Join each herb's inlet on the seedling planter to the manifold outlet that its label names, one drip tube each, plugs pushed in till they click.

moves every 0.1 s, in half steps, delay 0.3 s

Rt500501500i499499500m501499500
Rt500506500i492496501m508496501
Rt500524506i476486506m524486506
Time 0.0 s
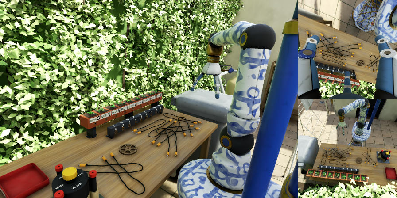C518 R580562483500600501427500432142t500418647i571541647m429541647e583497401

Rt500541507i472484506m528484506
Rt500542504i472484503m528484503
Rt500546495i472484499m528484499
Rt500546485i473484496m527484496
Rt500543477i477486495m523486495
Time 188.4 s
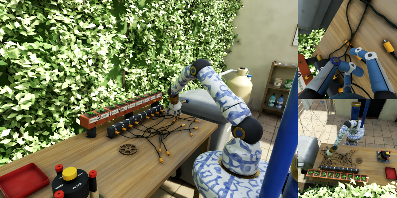C518 R558632570525580555466560428046t500529602i513508647m458524647e564532473

R500500500
hold
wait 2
Rm506496500
Rm517490501
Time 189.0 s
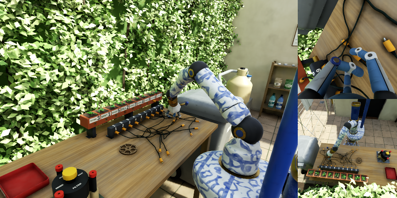C518 R557635570526580554466560428046t500529602i513508647m458524647e561535474

Rm515491502
Rm515491501
Rm517491499
Rm514492498
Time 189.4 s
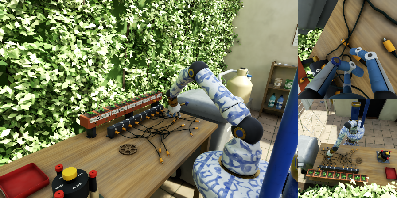C518 R557635570526580554466560428039t500529602i513508647m466519648e561535474

hold
hold
hold
hold
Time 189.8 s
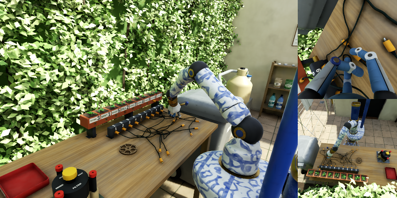C518 R557635570526580554466560428026t500529602i513508647m484509647e561535474

R510514514496502502500
R519528525493502503500
R518536524
R510532514499500502500
R506524509
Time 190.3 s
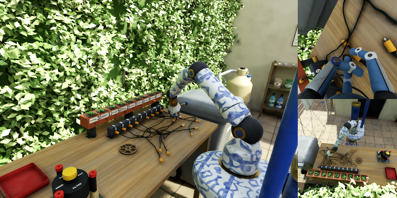C518 R558636571526581553465559427024t500529602i513508647m486508647e563537476

R506516509
R505508511
R505510511i501502501m500502501
Ri502503502m498503502
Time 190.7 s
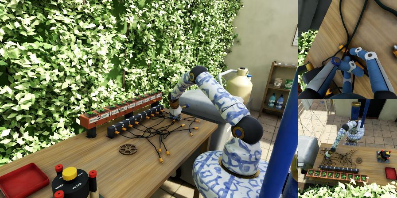C518 R561643575525582551464557426024t500529602i513508647m486507647e565542481

Ri504506503m497506503
Ri506508504m495508504
Ri507510505m493510505
Ri494500500m506500500
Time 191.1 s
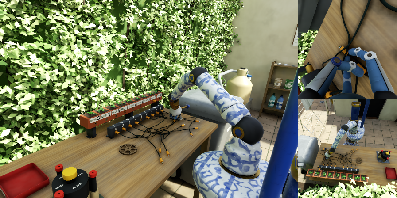C518 R561644576525582552464557426020t500529602i512506645m488506645e565543482

Ri481491487m519491487
hold
Ri485494490m515494490
R502500501i487500493m513499493
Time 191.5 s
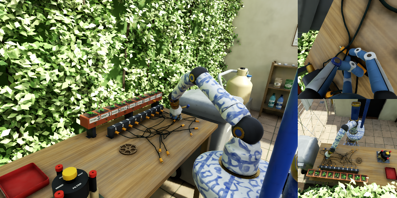C518 R562643576525582552464557426020t500529602i511506646m489506646e565543482

Rm513501494
hold
hold
hold
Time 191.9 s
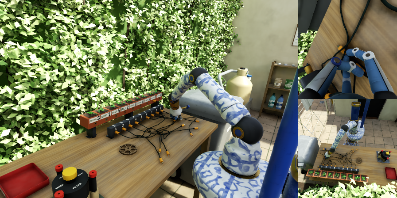C518 R562645577525582551464557426015t500529602i509501643m491501643e565544482

hold
hold
hold
hold
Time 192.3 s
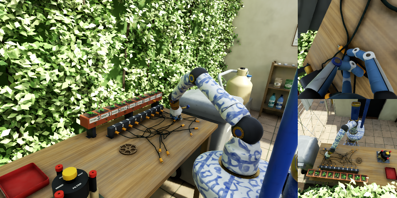C518 R562645577525582551464557426015t500529602i509502643m492502643e565544482

R498494492488500507500
R496488485475500512500
R496484481471500514500e575492524
R495484475468500515500e577500525
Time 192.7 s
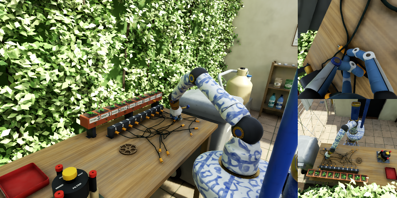C518 R562645576525583550464556425015t500529602i509502643m492502643e565544482

R494484469470500516500e566502520
R492488466474500514500e554502512
R490488462481500511500e542496506
R489492459484498509500e532490500
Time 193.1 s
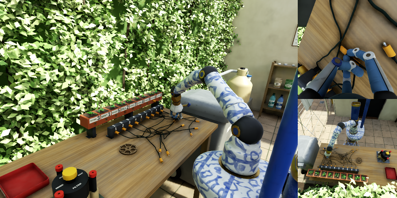C518 R561642571516594531459534416015t500529602i509502643m492502643e579542487

R490492464e521488497
R491494474e512488496
R494498487
hold
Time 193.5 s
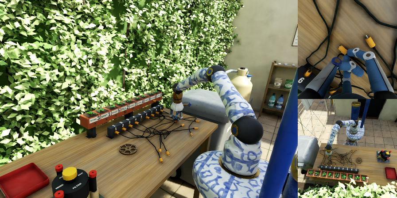C518 R558640562508598518458520412015t500529602i509502643m492502643e588541489

hold
hold
hold
hold
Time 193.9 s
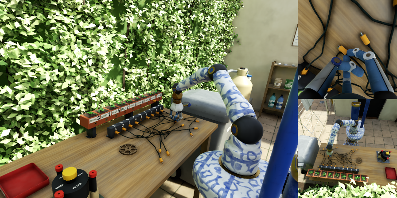C518 R557640559508598517458519412015t500529602i509502643m492502643e590539488

R486470493500496500500
R468444486503488499500
R442452475509466497500
R420472468513444494500
R415484465517432497500
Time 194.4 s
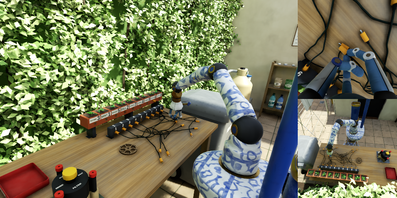C518 R555635559508598518460520411015t500529602i509502643m492502643e590538487

R420492465519428501500
R424498466519426503500
R423502468520424506500
R422504469519426508500
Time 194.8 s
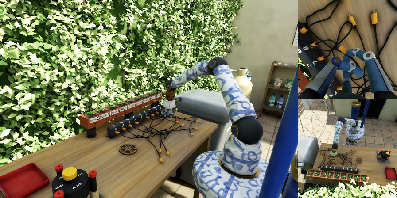C518 R538629552500595531501531405015t500529602i509502643m492502643e587530481

R420508473517430511500
R421516481514438512500
R430524489509450511500
R446534502504470508500
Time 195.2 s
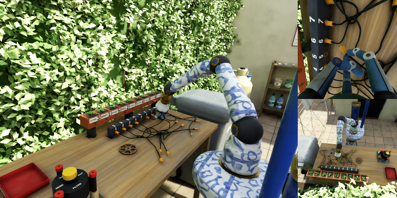C518 R520630545476590537550545426015t500529602i509502643m492502643e588528479

R463538512
R482524509501498503500
hold
R502500501
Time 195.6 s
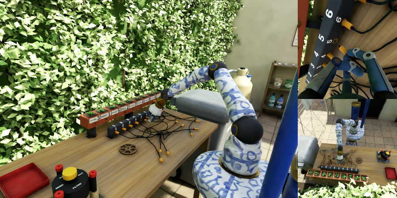C518 R505636543460586532567552447015t500529602i509502643m492502643e589536486

hold
hold
hold
R502500501506502506500
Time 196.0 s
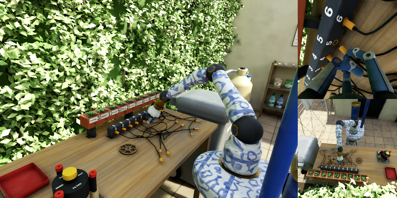C518 R504638544459585532567552447015t500529602i509502643m492502643e587539487

R502502501511502512500
R503504499513504513500
R502502501510504514500
R498496503506502509500
R497496505
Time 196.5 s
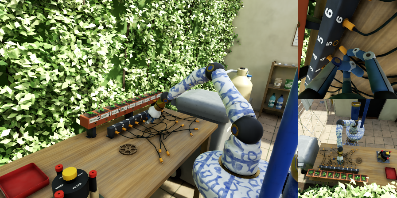C518 R504638544455582536564558449015t500529602i509502643m492502643e585537485

R496500507
R494500506
R494498506
R491496506
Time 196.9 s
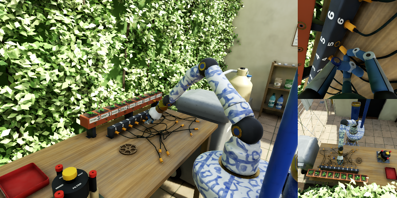C518 R503638545450576541559564451015t500529602i509502643m492502643e574532478

R493498507
R493498507
R494498506
hold
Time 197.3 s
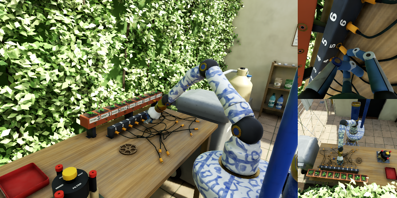C518 R502638546451577541559564451015t500529602i509502643m492502643e576533480

hold
hold
hold
R489496505502500501500
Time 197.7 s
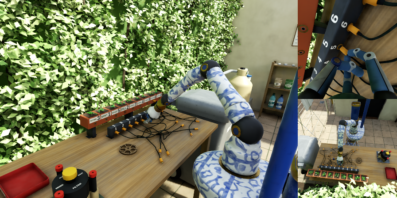C518 R501638547451577541559564451016t500529602i509504643m492505644e577534482

R486494507502500504500
R482494509
R479494513i486494492m513494493
R478494514m513492492
